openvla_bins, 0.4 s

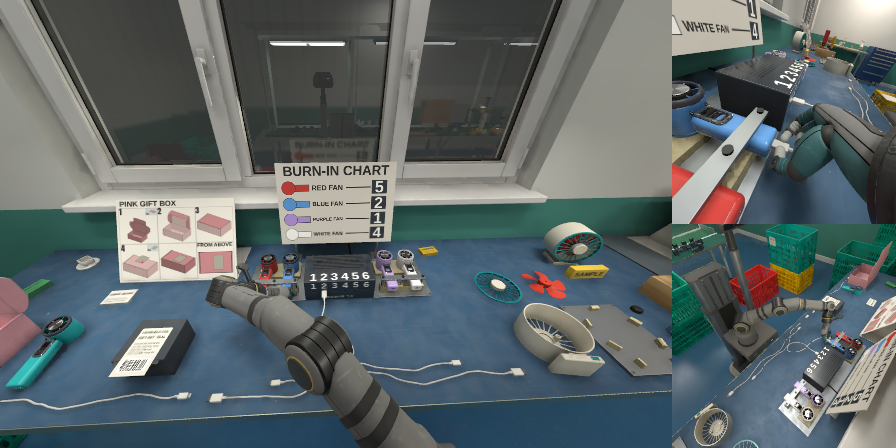R -160 229 717, 5 42 91, 100 -2 -5, 2, tips 14 28 91, 15 48 92, 5 38 52. Base. Camera 618, 0 -85 -53

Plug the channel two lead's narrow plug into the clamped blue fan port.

128 128 128 128 128 128 0 128 128 128 128 128 128 128 128 128 128 128 128
